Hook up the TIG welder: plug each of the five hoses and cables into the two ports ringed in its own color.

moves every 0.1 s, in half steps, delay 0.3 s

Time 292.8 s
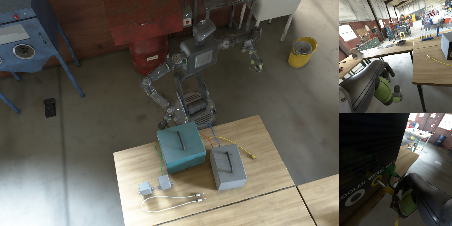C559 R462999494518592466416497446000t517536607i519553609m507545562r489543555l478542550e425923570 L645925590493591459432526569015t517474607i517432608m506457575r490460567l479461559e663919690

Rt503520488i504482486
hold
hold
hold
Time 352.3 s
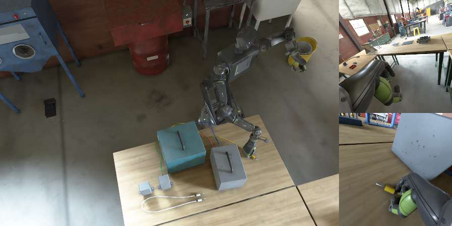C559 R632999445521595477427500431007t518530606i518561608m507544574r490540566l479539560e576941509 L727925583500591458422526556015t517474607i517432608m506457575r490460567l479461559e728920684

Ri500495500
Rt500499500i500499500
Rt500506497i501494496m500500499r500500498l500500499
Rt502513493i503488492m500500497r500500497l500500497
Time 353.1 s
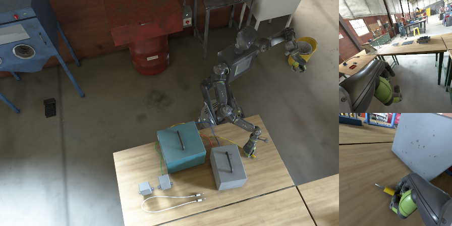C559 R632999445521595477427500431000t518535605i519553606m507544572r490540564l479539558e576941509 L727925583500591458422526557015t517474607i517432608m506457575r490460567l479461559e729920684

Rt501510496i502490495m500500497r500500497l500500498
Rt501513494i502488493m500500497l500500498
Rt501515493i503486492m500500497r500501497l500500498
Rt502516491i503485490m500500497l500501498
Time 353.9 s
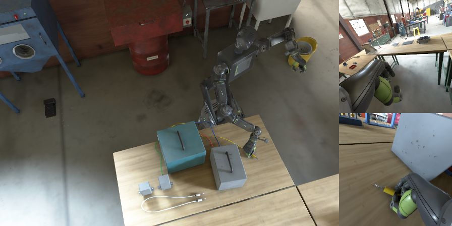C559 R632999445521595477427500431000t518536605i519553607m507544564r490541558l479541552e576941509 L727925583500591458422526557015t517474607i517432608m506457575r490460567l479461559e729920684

R486426510493498493500t501512494i502488493m500500499r499501499
R483410515492496490500t501508497i502492496r499501499l500500499
R478408518492496490500t501509496i502491495r500501499
R473414523492498490500t501512494i500489493e442462497
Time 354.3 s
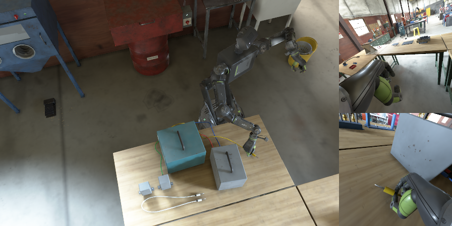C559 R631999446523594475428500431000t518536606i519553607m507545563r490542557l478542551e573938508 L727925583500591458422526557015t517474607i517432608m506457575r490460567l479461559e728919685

R473416525490498488500t502514493i497488493r500501500e441462501
R470418529490496488500t503515492i497487492l500500501e438470507
R468416531490496488500t504517490i501484489m500500501e441472509
R468418531490498490500t504519489i503482487e443472512
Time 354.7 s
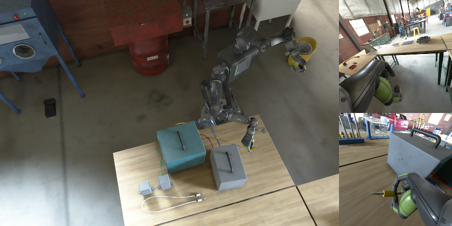C559 R627984450531590469430500429000t516536606i523553608m507545562r490543556l478542550e559930506 L727925583500591458422526557015t517474607i517432608m506457575r490460567l479461559e728919685

R470416531490498490500e444472514
R468418531492496488500e448474517
R468420531492496488500
R468418531490498490500
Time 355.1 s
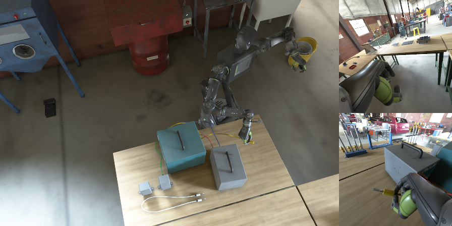C559 R620966456539584463431500427000t515536606i519553608m507545563r490543556l478542551e546923508 L727925583500591458422526557015t517474607i517432608m506457575r490460567l479461559e728919684

R470418531490498490500t504517491i503484489
R470418531490496488500t504516491i503485490
R468416531490496488500t504514492i503486491m500500499
R470424529492498490500t503510495i502490494r500500499l501500499
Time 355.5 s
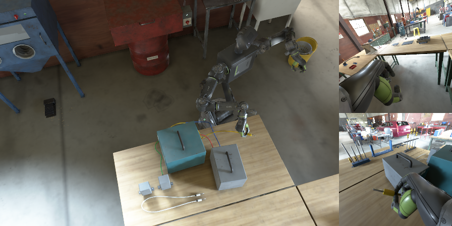C559 R614948462546578458433500426000t515536606i519553608m507545563r490543556l478542551e535918512 L727925583500591458422526557015t517474607i517432608m506457575r490460567l479461559e728919685

R475436526493498493500t503509496i502491495
R482450519493498493500t503511495i502490494
R487464514t504513493i503488492l500500501e484488511
R492478509498500498500t504515492i503486491m500500501
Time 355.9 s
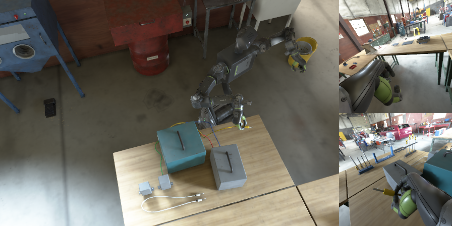C559 R608931469553571454435500424000t515535606i519553608m507545562r490543556l478542550e526915517 L727924583500591458422526557015t517474607i517432608m506457575r490460567l479461559e728919685

Rt504517491i503485489
Rt503513494i502488493
R498498502t503509496i502491495m500500499
hold
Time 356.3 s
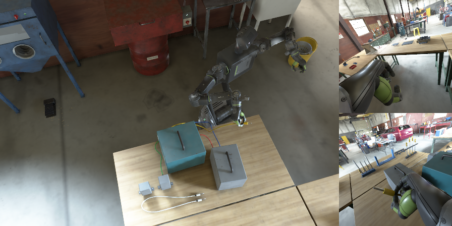C559 R605925471556568453435500424000t516535606i519553608m507545562r490543555l478542551e522913520 L727925583500591458422526556015t517474607i517432608m506457575r490460567l479461559e728919684

hold
Rm500500501
hold
hold
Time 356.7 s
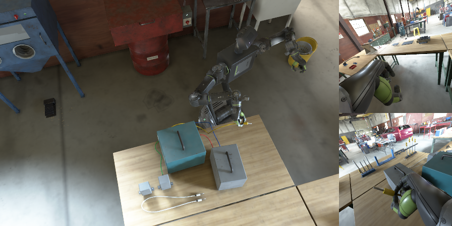C559 R605925471556568453435500424000t516535606i519553608m507545562r490543555l478542551e522913520 L727925583500591458422526557015t517474607i517432608m506457575r490460567l479461559e728919684

R502496502
hold
hold
hold
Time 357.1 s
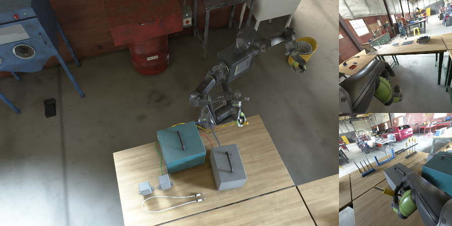C559 R605925471556568453435500424000t516535606i519553608m507545563r490543555l478542551e522913520 L727925583500591458422526557015t517474607i517432608m506457575r490460567l479461559e728919684

hold
hold
hold
hold
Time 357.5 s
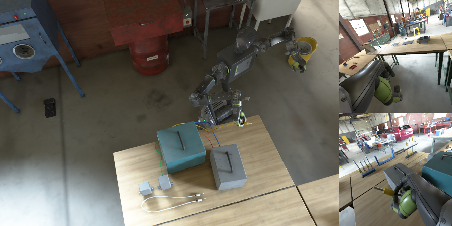C559 R606925471556568453435500424000t516535606i519553608m507545563r490543555l478542551e522913519 L727925583500591458422526557015t517474607i517432608m506457575r490460567l479461559e728919684

hold
hold
hold
hold
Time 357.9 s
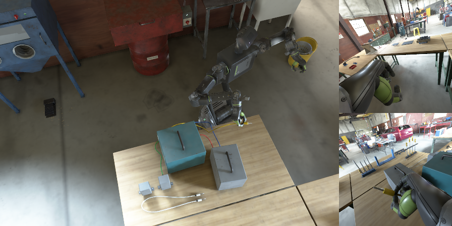C559 R606925471556568453435500424000t516535606i519553608m507545563r490543555l478542551e522912519 L727925583500591458422526557015t517474607i517432608m506457575r490460567l479461559e728919684

hold
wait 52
B495499500
B485496500
B473492500
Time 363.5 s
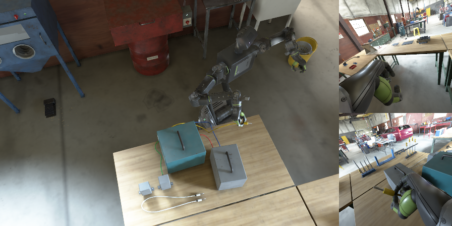C559 R606925471556568453435500424000t516535606i519553608m507545563r490543555l478542551e522913519 L727925583500591458422526557015t517474607i517432608m506457575r490460567l479461559e728919684

B461488500
B451486500
B444484501
B440483501
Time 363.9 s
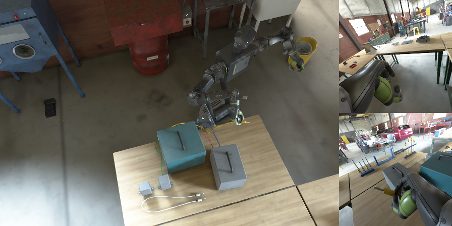C559 R601925476555569453435500424000t516535606i519553608m507545563r490543555l478542551e517912524 L722925587499591458422525557015t517474607i517432608m506457575r490460567l479461559e724920688

B439482500
B441483500
B445484500
R500500500 B451486500
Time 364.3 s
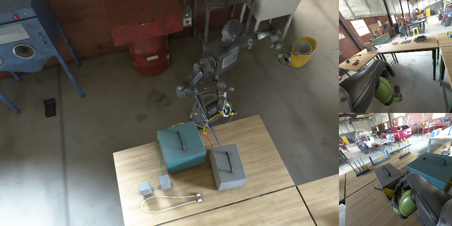C559 R579924493556568453435500424000t516535606i519553608m507545563r490543555l478542551e499912539 L700924605500591458422526556015t517474607i517432608m506457575r490460567l479461559e705920704

B459488500
B470491501
B483495500
B494497500
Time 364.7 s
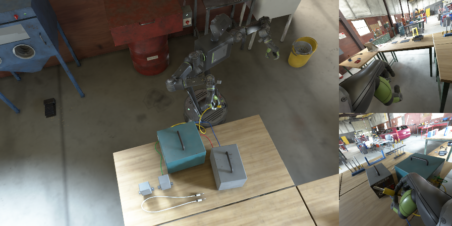C559 R560924509556568453435500424000t516535606i519553608m507545563r490543555l478542551e480913555 L681924621500591458422526556015t517474607i517432608m506457575r490460567l479461559e686919720

B498494500
B496487500
B492479500
B489470500
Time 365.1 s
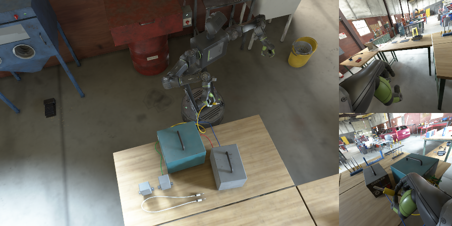C559 R555924513556568453435500424000t516535606i519553608m507545563r490543555l478542551e473913561 L676924625500591458422526556015t517474607i517432608m506457575r490460567l479461559e678919726

B486462500
B483455500
B481450500
B480445501
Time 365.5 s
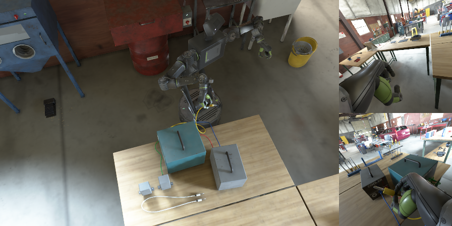C559 R546925510555568453435500424000t516535606i519553608m507545563r490543555l478542551e463913559 L667925622500591458422526556015t517474607i517432608m506457575r490460567l479461559e670919724

B479442501
B477439500
B476437500
B476435500
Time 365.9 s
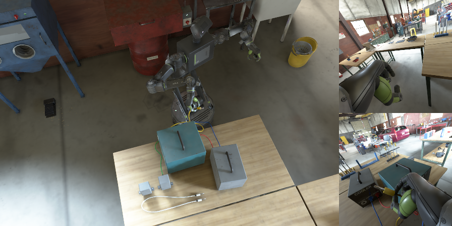C559 R523925504556568453435500424000t516535606i519553608m507545563r490543555l478542551e442913553 L643925616500591458421526556015t517474607i517432608m506457575r490460567l479461559e648919718

B477436500
B478438500
B479441501
B479444501
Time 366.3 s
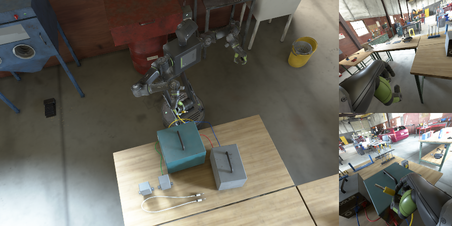C559 R493925497556568453435500424000t516535606i519553608m507545563r490543555l478542551e414913546 L614924609500591458421526556015t517474607i517432608m506457575r490460567l479461559e619919711

B481449500
B483455500
B486461500
B488468500
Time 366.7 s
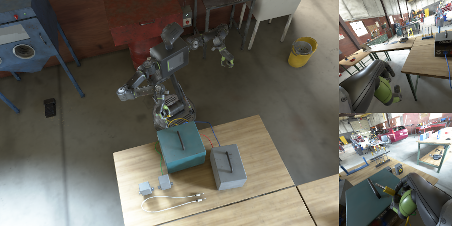C559 R467925489556568453435500424000t517535606i519553608m507545563r490543555l478542551e387913539 L588925602500591458421526556015t517474607i517432608m506457575r490460567l479461559e592919705

B491475500
B494484500
Rt502511495i502490494 B497492500
Rt502513493i502488492 B501494501
